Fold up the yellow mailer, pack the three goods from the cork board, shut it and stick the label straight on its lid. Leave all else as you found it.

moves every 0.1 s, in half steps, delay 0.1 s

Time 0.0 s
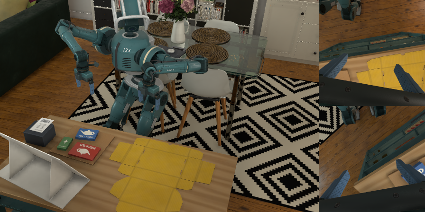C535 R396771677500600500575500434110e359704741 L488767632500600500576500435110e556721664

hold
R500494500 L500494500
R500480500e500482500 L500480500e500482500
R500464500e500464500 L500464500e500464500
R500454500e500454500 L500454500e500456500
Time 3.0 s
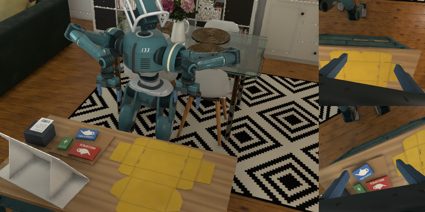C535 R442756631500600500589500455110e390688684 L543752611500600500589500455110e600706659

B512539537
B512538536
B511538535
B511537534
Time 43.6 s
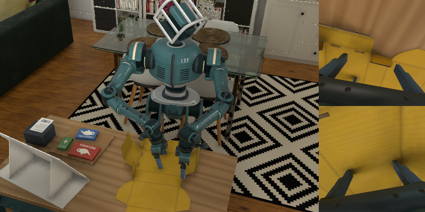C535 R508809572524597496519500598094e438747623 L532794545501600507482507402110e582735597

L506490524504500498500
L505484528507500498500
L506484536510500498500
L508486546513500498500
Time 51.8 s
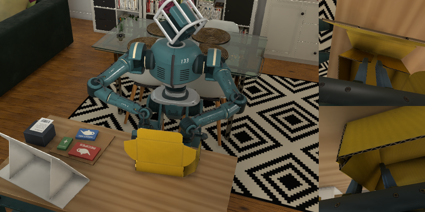C535 R480801569489579440598500482037e420740632 L534796566502599514482514403019e596738600

R484502494483502504500
R484502500493502502490
R486504498499502502490
R489504498502502501490
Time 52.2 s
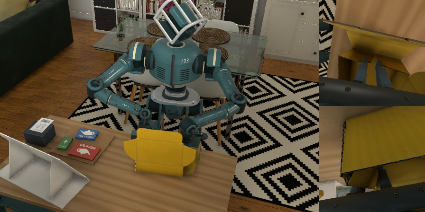C535 R478801569489574434598500483023e418741634 L534796566502599513482513403019e596738600

R491504498502502501490
R493504496502502501490
R493504496502502501490
R494504498500502503490
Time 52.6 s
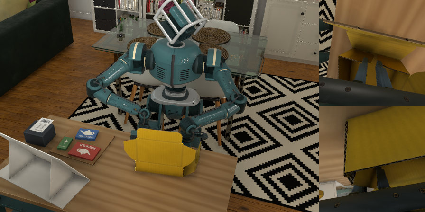C535 R478801569489574434598499483019e417741634 L534796566502599513482513403019e596738600

R494504498500502503490 L500512500501500498500
hold
hold
hold
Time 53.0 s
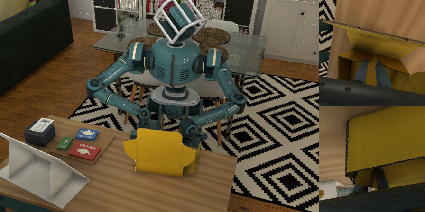C535 R478801569489574434599500483017e417741635 L534796566502599514482514403019e596738600

hold
hold
hold
hold
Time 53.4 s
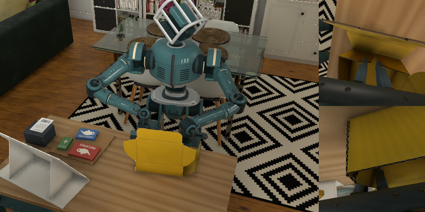C535 R478801569489574434599500483016e417741635 L534796566502599513482514403019e596738600

hold
hold
hold
hold
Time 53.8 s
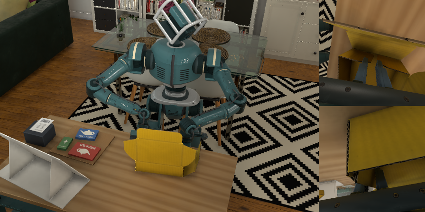C535 R478801569489574434598500483015e417741635 L534796566502599513482514403019e596738600

hold
hold
hold
hold
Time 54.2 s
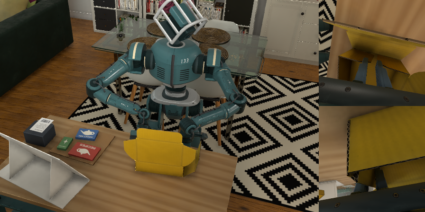C535 R477801569488574434598500483014e417741635 L534796566502599513482514403019e596738600

hold
hold
hold
R500504497502502501490
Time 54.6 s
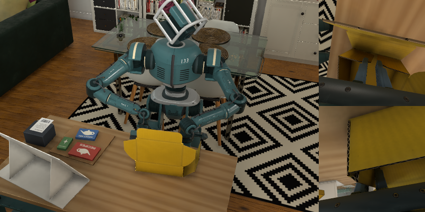C535 R477801569488574434598500483014e417741635 L534796566502599513482514403019e596738600

hold
hold
R501502496502502501494
R501502496502502501494
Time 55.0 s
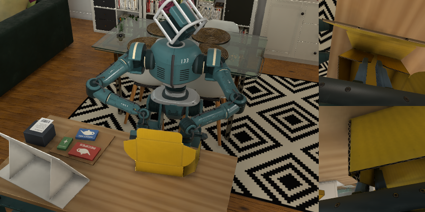C535 R477801569488574434598500483012e417741635 L534796566503599513482514403019e596738600

R501502496502502501494
hold
hold
hold
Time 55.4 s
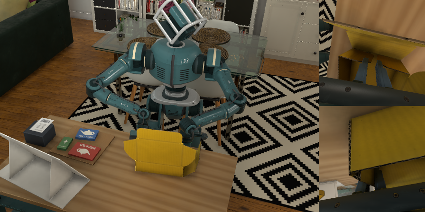C535 R477801569489574434598500483010e417741635 L534796566503599513482514403019e596738600

hold
hold
hold
hold
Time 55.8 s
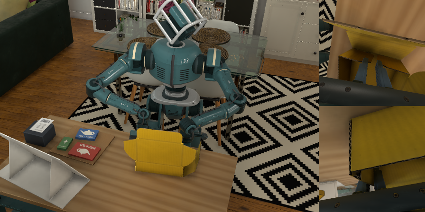C535 R477801569488574434598500483010e417741635 L534796566503599514482514403019e596738600

hold
hold
hold
hold
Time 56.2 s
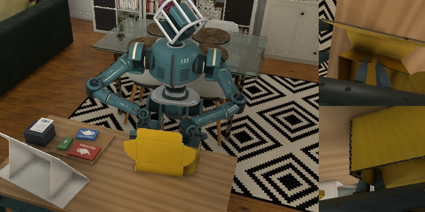C535 R477801569488574434598500483009e417741635 L534796566503599514482514403019e596738600

hold
hold
hold
hold
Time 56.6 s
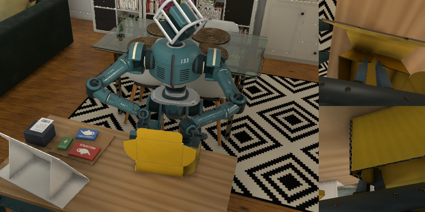C535 R477801569488575434598500483009e417741635 L534796566503599514482514403019e596738600

hold
hold
R500514497499502502504e507502495
R497524497
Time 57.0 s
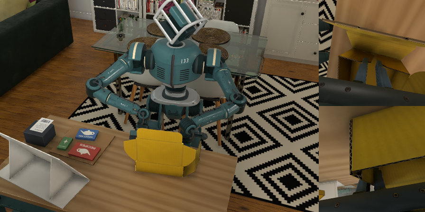C535 R477801569488574434599500483009e417741635 L534796566502599513482514403019e596738600

R497530497
R497534497
R498534499
R497534500
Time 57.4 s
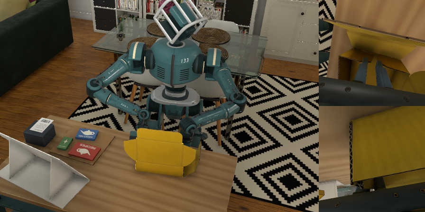C535 R477803569488573432599500483009e417742635 L534796566502599513482513403020e596738600

R497534500
R497536500
R497538500
R497540500
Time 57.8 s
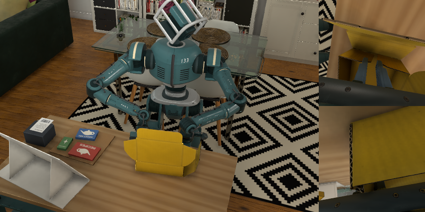C535 R477804569488574433599500483009e417742635 L534796566502599513482513403020e596738600

hold
hold
hold
R497534497
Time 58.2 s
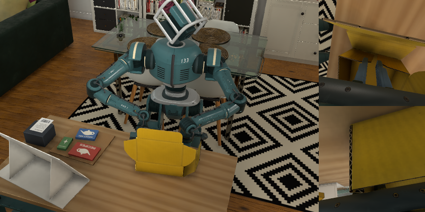C535 R477804569488574434598500483010e418742635 L534796566502599513482513403020e596739600

hold
R497534497500502500523
hold
hold
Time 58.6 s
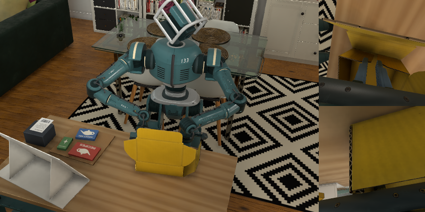C535 R477805569489575435598500483018e418742635 L534796566502599513482513403019e596739600

hold
hold
R495528496
R494528498496502507500 L500504500
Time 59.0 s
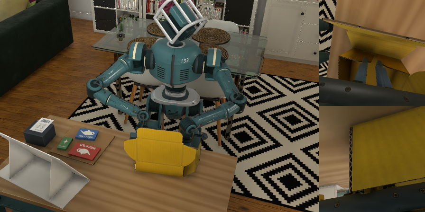C535 R477805569489576435598499483032e417742635 L534796566502599513482513403019e596739600

R490530497499502517500 L500474500e504478498
R487532497499502526500 L500440500504494501508
R490532497497502519500 L498420499510472506500
R493532496497502510500 L505420497518452513513
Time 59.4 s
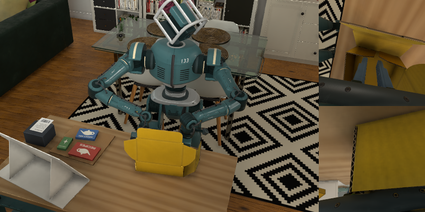C535 R476805570481575437598511483032e420742632 L534785566499599517490517402027e597733599

L531438492523444517500
L557460488524444515507
L571480485524442515500
R495530496 L575492483524442518507
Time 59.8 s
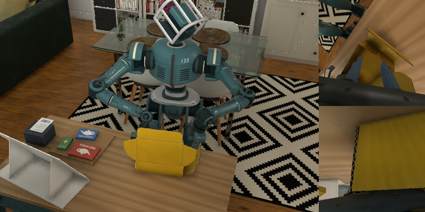C535 R476805570480575437598511483032e420742632 L545774565478594528529533410042e609733603

R495524496 L577500481524442518500e571512537
R495518496 L575506480524442515507e564510539
R495516496 L571516479524442515500e557514538
L561534481523444517507
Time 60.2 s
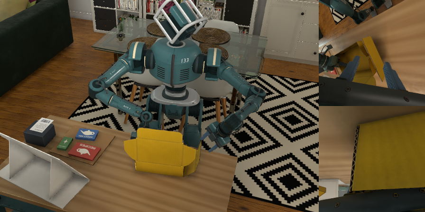C535 R475805570480575437598512483032e420741632 L561775561454584528558553438056e623736611

L540556484524442515500
L519574487522442514506
L503578490521446515500
L497568492518454513500
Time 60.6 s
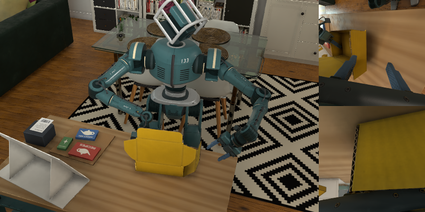C535 R475805570480575437598512483032e420741632 L567790559434574517570568476070e631744619

L497542495510472506500
L497516497503490503500
L500502497
hold
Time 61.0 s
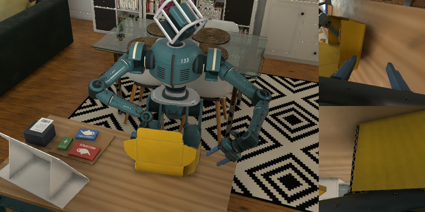C535 R475805570480575437598512482032e421741632 L566795558430571512570571488070e633746622

L496500499
L478496505
L457490508
L440482509500502497500e489490485
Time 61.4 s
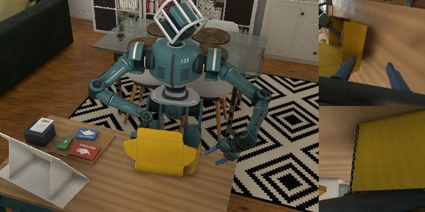C535 R475805570479575437598512482032e420741632 L562793560430571511570571488070e632746621

L431480510500502494500
L431486510500500494500
L436494511500500494496
L437498509500500494500
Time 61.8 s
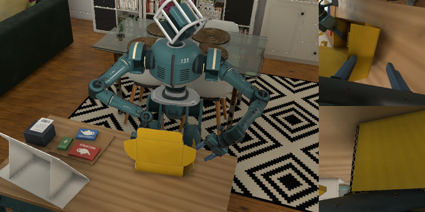C535 R475805570479575437598512482032e421741632 L547790562433574511573568487068e628745617

L435502508500500494496
L437508509500500494500
L443514509499500492500
L459524505499500483500
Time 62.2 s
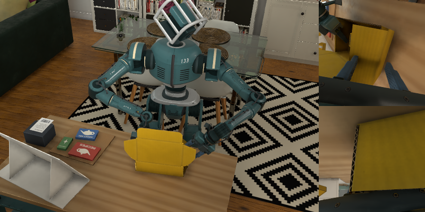C535 R475805570479575437598512482032e421741632 L534791564437577510576564487064e622745612

L475532502497500476496e470484477
L487534502495500466500
L496532499487500457496
L501530496468496457500
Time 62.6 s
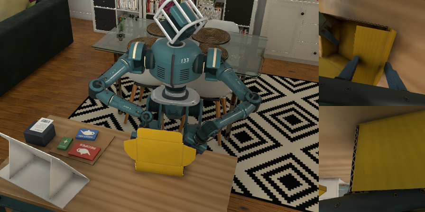C535 R475805570479575437598512482032e421741632 L530797565458590505589543483056e614741607

L503528490452494461492
L506526484441492468500
L505522478437488472494
L505518475440486478500
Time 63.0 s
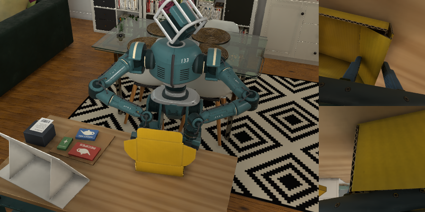C535 R475805570479575437598512482032e421741632 L531801563481591463597511478043e612738605

L508514472448486484493
L508508478458492493500
L513504482470496501487
L517506486486498501500
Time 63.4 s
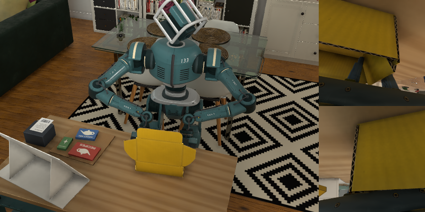C535 R476805569479575437598512482032e421741632 L531803560487576436598501482030e611743605

L522504487494498498470
R493518499 L519502487
hold
L511500491
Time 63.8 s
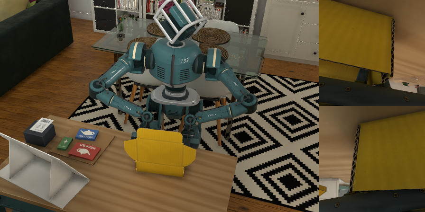C535 R476805569479575437598512482032e421741632 L533803559487574434598501482013e612743606

hold
hold
hold
hold
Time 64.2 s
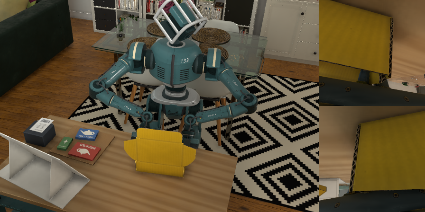C535 R476805569479575437598512482032e421741632 L533803559488574434598500482010e612743606

hold
hold
hold
hold
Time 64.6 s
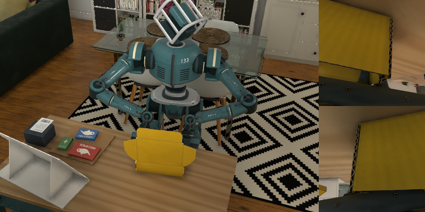C535 R476805569479575437598512482032e421741632 L533803559488574434598500482009e612743606

hold
hold
hold
hold
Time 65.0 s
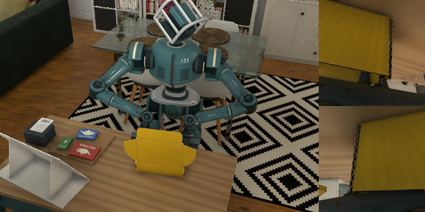C535 R476805569479575437598512481032e421741632 L533803559489574434598499482009e612743606

hold
hold
hold
L504510493500498503504e500498500
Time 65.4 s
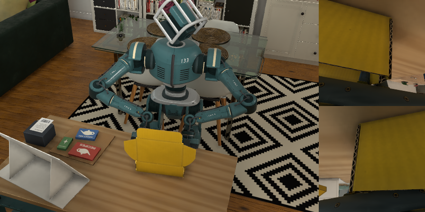C535 R476805569479575437598512481032e421741632 L533803559489574434598499482009e612743606

L501520493
L500520494
L502524494
L502528494
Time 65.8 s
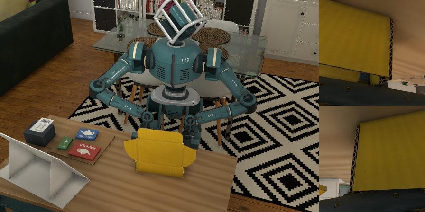C535 R476805569479574437597512481032e421741631 L533804559488574433598500483009e612743606

L502532494
L501536496
L501538496
L501542496
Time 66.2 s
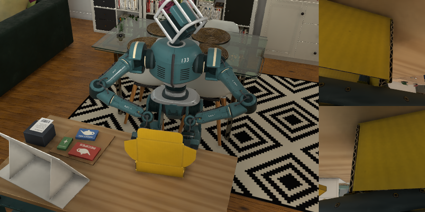C535 R476805569479574437597512481032e422742631 L533804558488573433599500483009e612743606

L501544496
hold
L501540496501500498504
hold
